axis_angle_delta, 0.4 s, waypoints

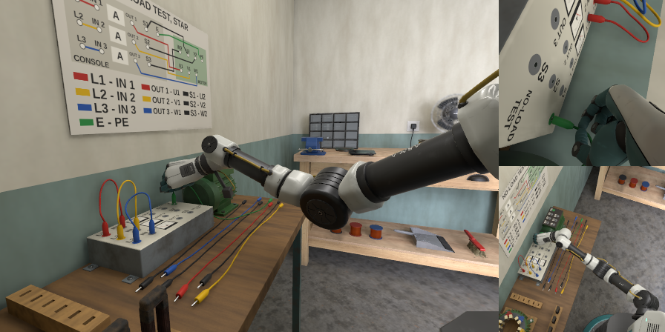R 717 -540 108, 67 -53 -52, 62 79 0, 0, tips 18 41 108, 19 54 109, 6 43 74, -10 40 66, -21 39 59. Base. Camera 291 122 306, 25 -95 -17, -97 -25 -2

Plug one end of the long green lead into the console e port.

position: 0.2 0.0 -2.5; rotation: 0.28 0.95 0.11 0.3; thumb: 0.4 2.8 -2.3; index: 0.6 -2.5 -2.3; middle: 0.0 0.0 -0.4; ring: 0.0 0.0 -0.3; little: 0.1 0.1 -0.4
base: 0.0 0.0 0.0
